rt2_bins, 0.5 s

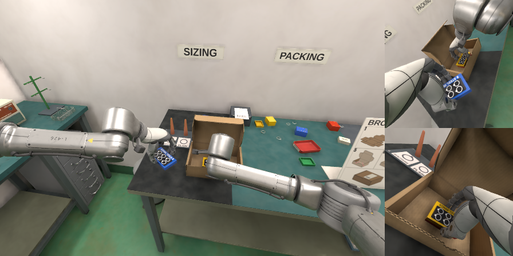R 680 -1 854, 2 0 -100, 100 0 2, 51, tips 13 16 134, 26 83 136, 7 83 135, -11 47 60. L 578 191 966, 2 -1 -100, -79 61 -3, 51, tips 13 -16 134, 25 -83 135, 7 -83 135, -11 -47 60. Base. Head 9 37. Camera 142 15 1447, 79 12 -60, 15 -99 0

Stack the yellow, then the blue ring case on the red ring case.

0 128 128 128 128 128 128 116 130 114 130 128 136 128 128 136 130 128 128 128 128 128 128 128 128 128 167 128 128 128 128 128 128 128 128 128 128 128 128 128 128 128 128 128
